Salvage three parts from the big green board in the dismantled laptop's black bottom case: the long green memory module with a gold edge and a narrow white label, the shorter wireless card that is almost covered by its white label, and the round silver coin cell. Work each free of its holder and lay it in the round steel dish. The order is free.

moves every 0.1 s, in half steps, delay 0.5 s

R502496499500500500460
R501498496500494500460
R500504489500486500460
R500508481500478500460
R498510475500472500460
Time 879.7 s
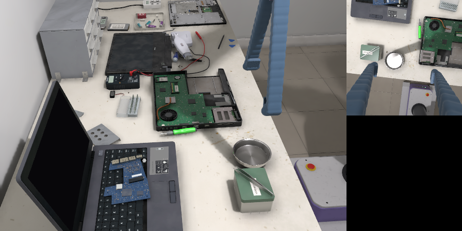C538 R553633453499600500495500600190e627457489

R499510473500468500460
R498512471498464501460
R497512469498462501460
R497512469498464501471
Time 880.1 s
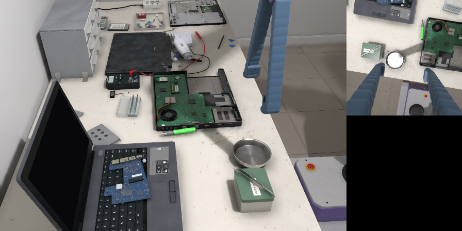C538 R553634450500600500485500599127e626458488

R497514469500464500500
R500512470500464500500
R499512468498464501500
R500512470498464501500
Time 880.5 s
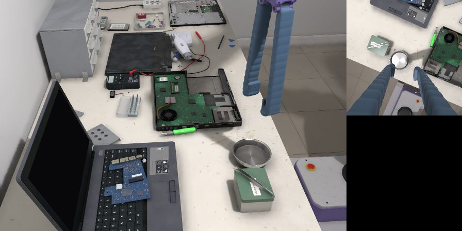C538 R552637444500600500459500591048e624462484

R498512471498464501500
R497512469498464501500
R498512471498464501500
R498514471498464501500
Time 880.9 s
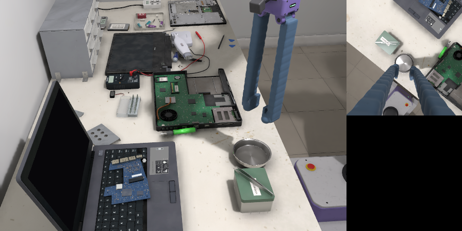C538 R552640437500600500436500577040e622465479

R497512469499464503500
R497512469499464503500
R500512470498464501500
R498512471498464501500
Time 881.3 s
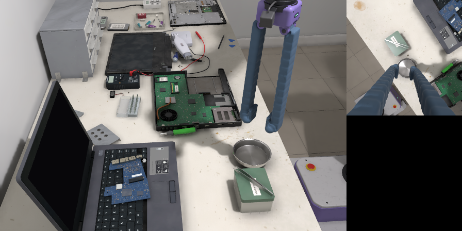C538 R551644431500600500417500556040e620469475

R498512471500464500500
R500512470500464500500
R497514469498464501500
R497512469498464501500
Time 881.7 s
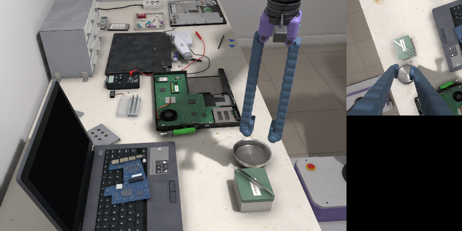C538 R550647424500600500405500531040e619473470

R497512469498464501500
R498512471498464501500
R498512471498464501500
R498512471498464501500
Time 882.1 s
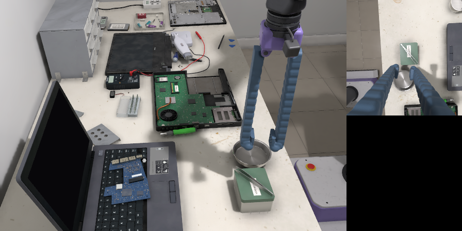C538 R549651417500600500400500504040e618478465

R497514469498464501500
R497510469498464501500
R500512470498464501500
R499512473498466501500
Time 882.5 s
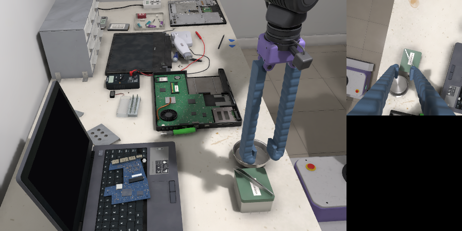C538 R548654411501600500403501476040e616482461

R498508477499472503500
R500506481499478503500
R502504487500486500500
R501500496500494500500
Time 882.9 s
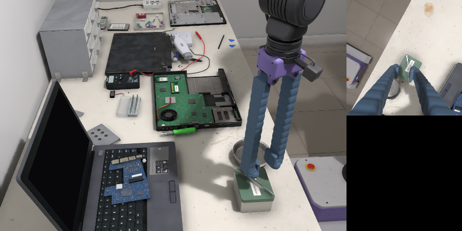C538 R548658404501600500413501450040e615487457

hold
R503494501498500501500
hold
R500498500500500500484
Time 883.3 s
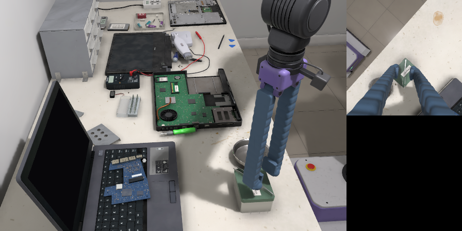C538 R547660400500600501423501436040e615490454

R500504500
R499516498
R499522498
R499522498500498500500
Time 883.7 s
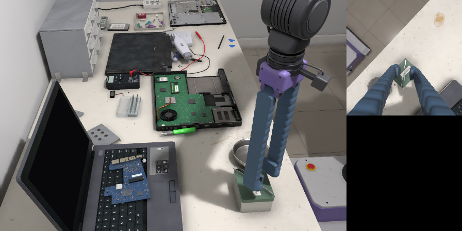C538 R547660400500600500424500435040e615490454

R502514499
hold
R503498501
hold
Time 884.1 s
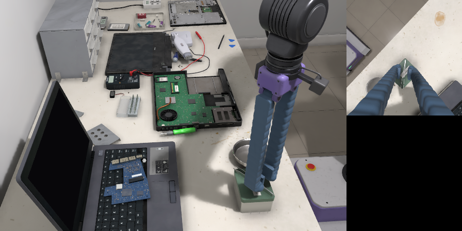C538 R547663399500600500424501435024e613492453

hold
hold
hold
R502492499
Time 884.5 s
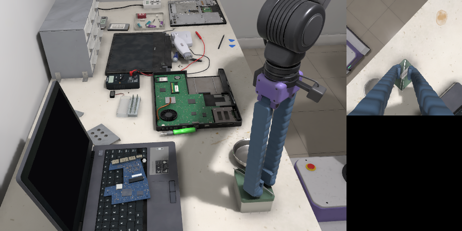C538 R547665399500600500424501435024e613494452

hold
R503494501
hold
hold
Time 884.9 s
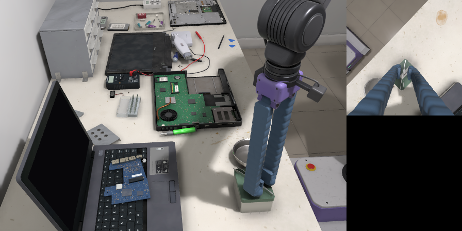C538 R547666399500600500424501435024e613494452

hold
R502498499
R502500499
R502502499
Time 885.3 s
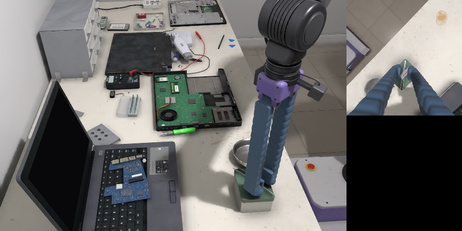C538 R547665399500600500424500435024e613493453

R500502500
R501502502
hold
R502500499
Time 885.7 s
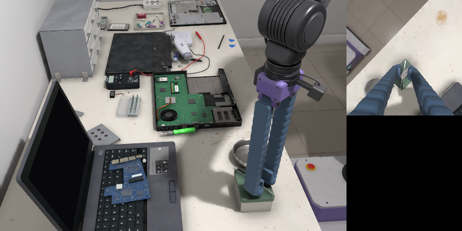C538 R547665399500600500424501435024e613494452

R502500499
R502496499
hold
hold
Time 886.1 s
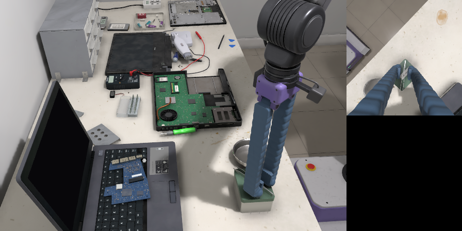C538 R547666399501600500424501435024e613494452

hold
hold
hold
R501498502500500500476
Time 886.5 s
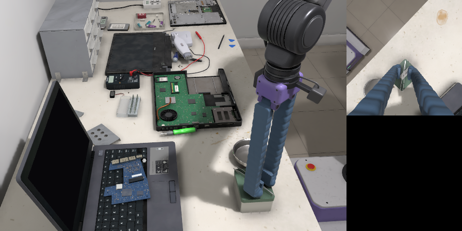C538 R547666399500600500424500435024e613494452

hold
R502496499
R502496499
hold
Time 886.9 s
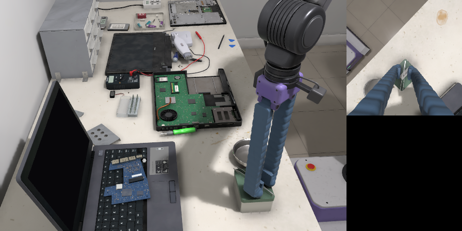C538 R547666399500600500424501435024e613494452

hold
hold
R501476504
R500456513
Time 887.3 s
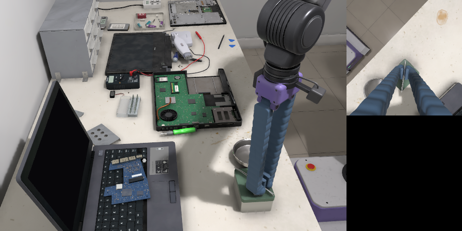C538 R547666399501600500424501435002e613494452

R494446536
R483452561499500498500
R472466582494502496500
R466484597490504491500
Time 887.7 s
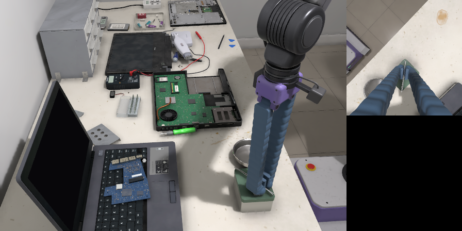C538 R547665399500600500424500435002e613493453

R464496602490504489500
R463498600492502490500
R463498600494502494500
R465498599494502496500
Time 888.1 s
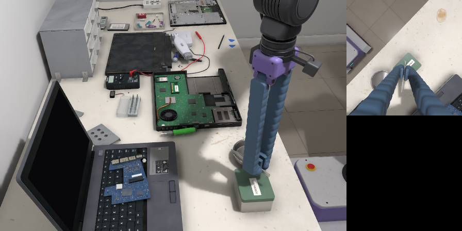C538 R543656411501600498424499435002e613484463

R466498601494502496500
R464498602494502494500
R465498599495502493500
R463500600494502494500
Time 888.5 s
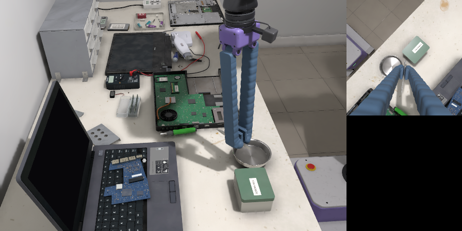C538 R535656434508599490422500437002e603484480

R465500599494502494500
R463496600494502494500
R465498599494502494500
R465500599494502496500
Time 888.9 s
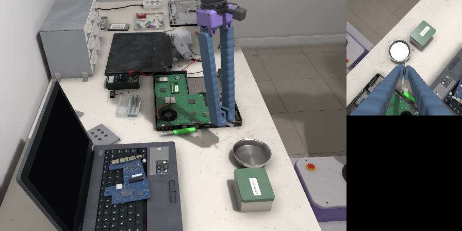C538 R527656456512598484422500438002e595486497

R465498599492502496500
R465498599492502494500
R463500600494502494500
R463500600494502494500
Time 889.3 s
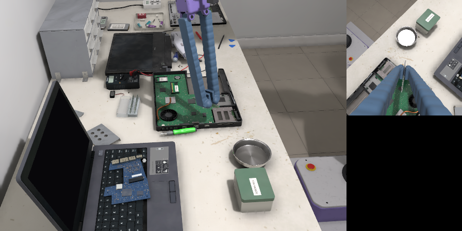C538 R519656478517596478421500439002e587492513

R465502599491502493500
R466510597491504493500
R474530583494502496500
R485544565
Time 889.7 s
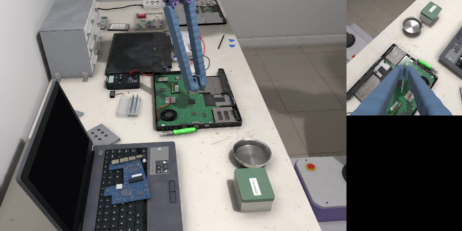C538 R510657500521593471420500440002e581502530

R493544541
R498536524
R501520510
hold
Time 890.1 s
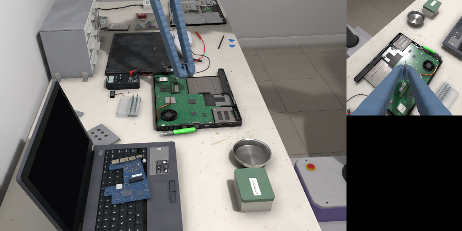C538 R503660521526590465419501442002e574520546

hold
hold
R502498499
R501500497498500501500
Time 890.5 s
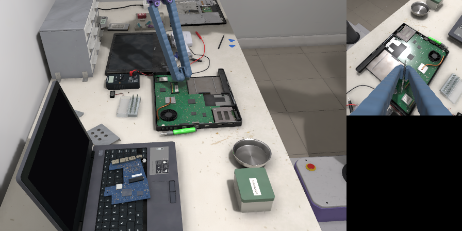C538 R502668527526590465419501442002e572527549

R499502498
R500504500
R502502499
R502500499
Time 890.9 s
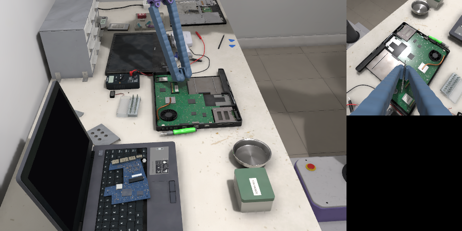C538 R502668527525590466419501442002e572526549

hold
hold
R503498501
hold
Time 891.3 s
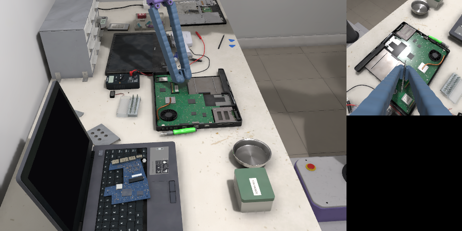C538 R502670527525590465419500442002e572528549

hold
R497500499503502501500
R496500499505502502500
R497500499505502502500
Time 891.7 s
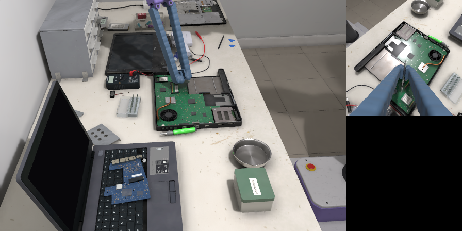C538 R502670527525590465419500442002e572527549

R497500499503500503500
R499498498
R500498500501500502500
hold
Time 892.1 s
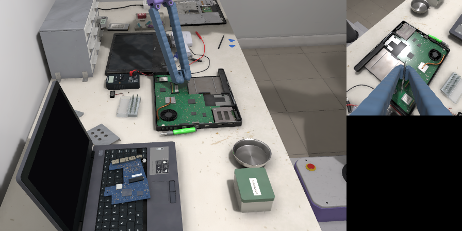C538 R501670527524591467418500442002e572526548

hold
R499498498503500501500
R497500497506500504500
R497500497506498506500
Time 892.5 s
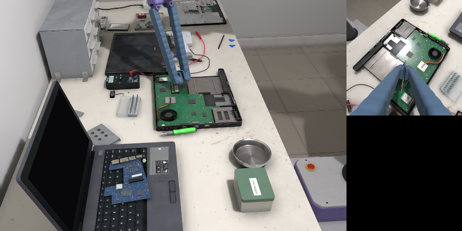C538 R501671527523592468418500443002e572524547

R497500499506498506500
R499502498509498507500
R501502497509498507500
R499502498509498507500
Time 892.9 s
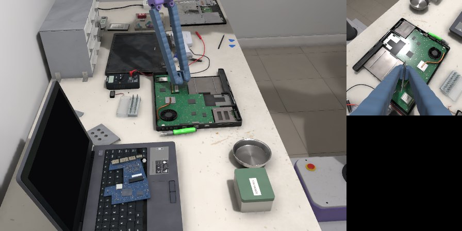C538 R501671526521593470418500443002e573522546

R499504498511498507500
R499502496511498507500
R499502498509498507500
R500500500
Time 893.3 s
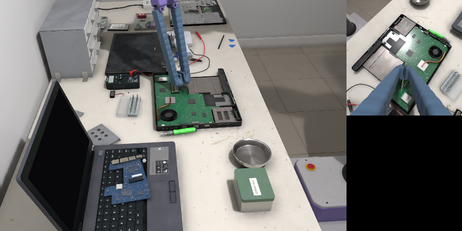C538 R501672526517596476418500443002e575515542

R502496499
R503494503494498494500
R505486502486500490500
R503480508478500487500
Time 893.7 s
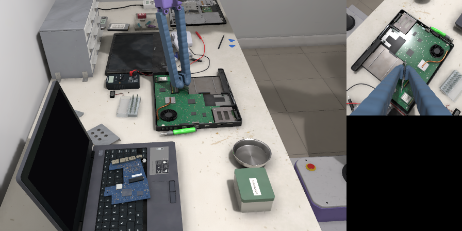C538 R501674525512598483418500443002e577509537

R503476508472500482500
R502484506481500488500
hold
R504494499498500501500
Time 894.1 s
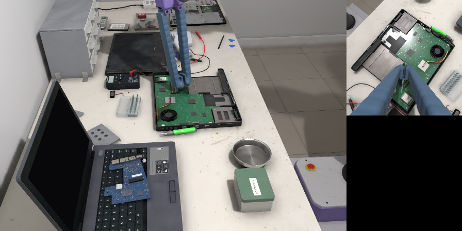C538 R501673526515597480418501443002e576512540

hold
hold
R503496501
R503496503
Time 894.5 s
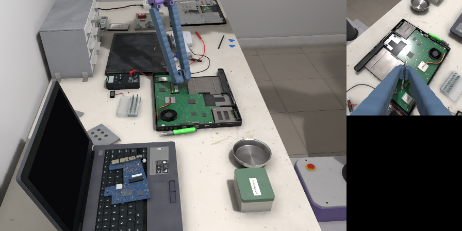C538 R502670527523592468418500442002e573523548

R502498506
R502500506
R503500503
R503500501
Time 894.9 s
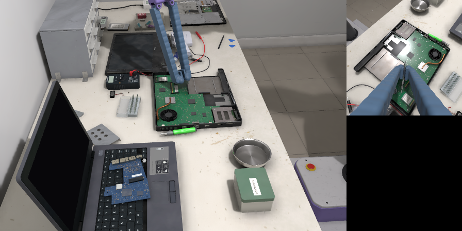C538 R502670527523592468418500442002e573523548

hold
R502498499
hold
hold
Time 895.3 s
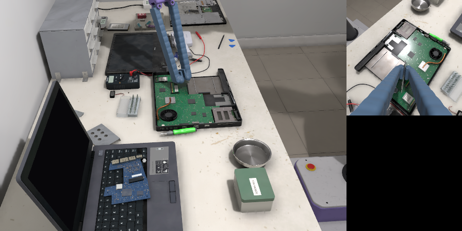C538 R502670528523592468418500442002e573523548

hold
R499498498
R497500497503500501500
R495500498
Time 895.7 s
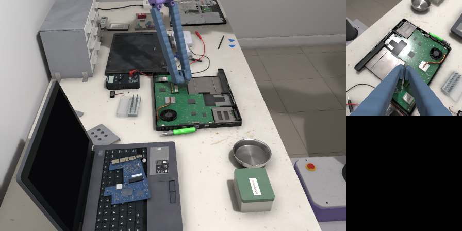C538 R502671528523592468418500442002e573523548

R496498499503500501500
R496498499
R496496499
hold
hold
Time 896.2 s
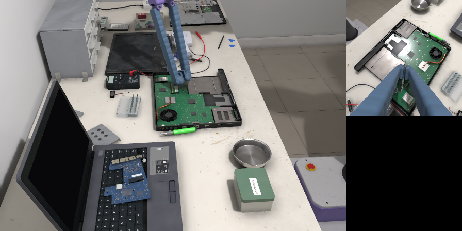C538 R501671527522592469418500442002e573524547

hold
hold
hold
R500496500
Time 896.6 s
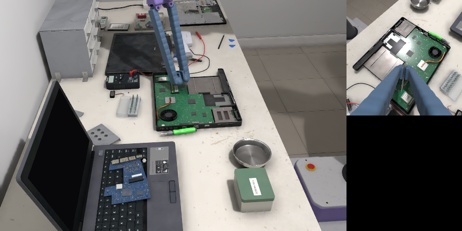C538 R500671527522593469418500442002e572525547

R499494498501500502500
R497492499503500503500
R497490499506500506500
R495486498508500506500
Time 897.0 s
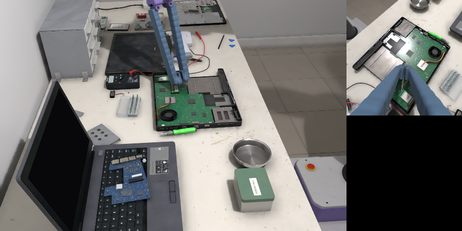C538 R500671527522593469418500442002e572524547

R495478498508500506500
R493478498508498506500
R490480497508498504500
R488484496508500504500
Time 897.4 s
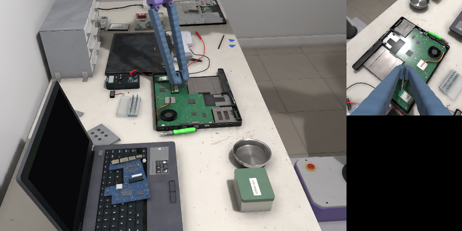C538 R499671527521593470418500442002e573522546

R484488497506500504500
R485486499504500505500
R485488499503500503500
R487492498503500503500
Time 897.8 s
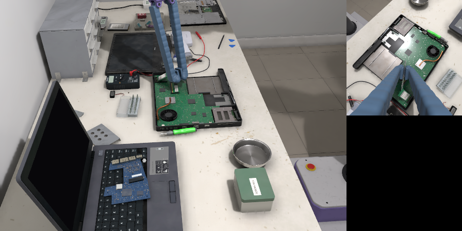C538 R498667527517596476419500442002e575516542

R491494499503500503500
R496494499
R497494499
hold
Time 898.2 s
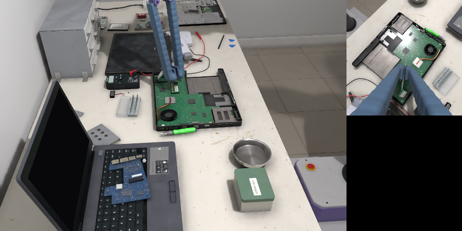C538 R494665526514597480419500442002e575514539

hold
hold
R498496501
R494496500
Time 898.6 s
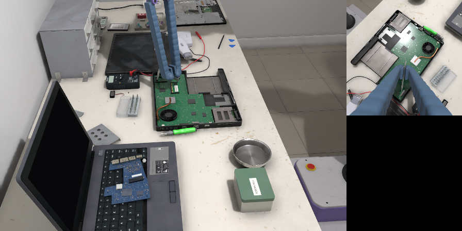C538 R492665526513597482419500442002e575514538

R494498500
R496498499
R498496501
hold
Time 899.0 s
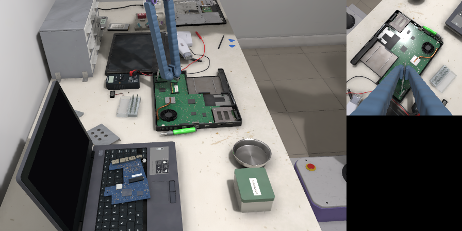C538 R492665526513597481419500442002e575515538

hold
hold
hold
R504498499
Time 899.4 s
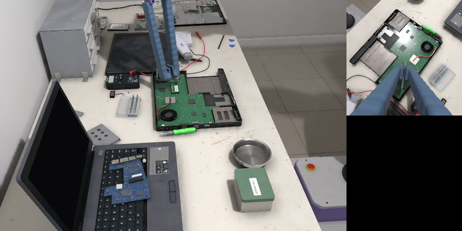C538 R490665526513597481419500442002e574516538

R504498501
R504496501
R509496501
R513496500
hold
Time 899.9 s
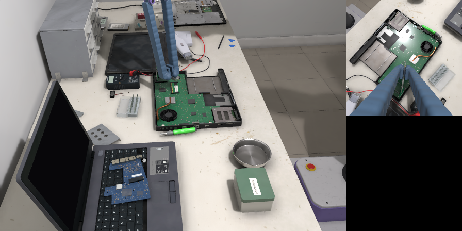C538 R490665526513597481419500442002e574516538

R504494501
hold
hold
R506496498497506499500
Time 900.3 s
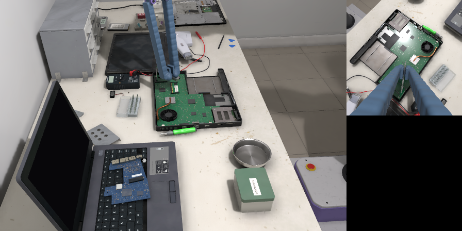C538 R492665526513597481419500442002e575514539

R513496495494512496500
R519496493490516495500
R523498492487520494500
R523500492485524493500
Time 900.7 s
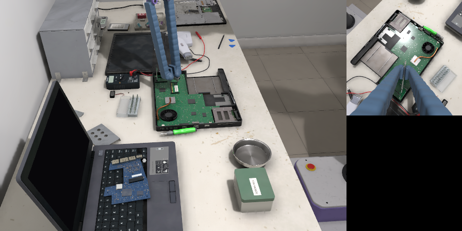C538 R492665526513597481419500442002e575514538

R521502493484528491500
R515502495485530495500
R508504499489532498500
R503502501491532499500
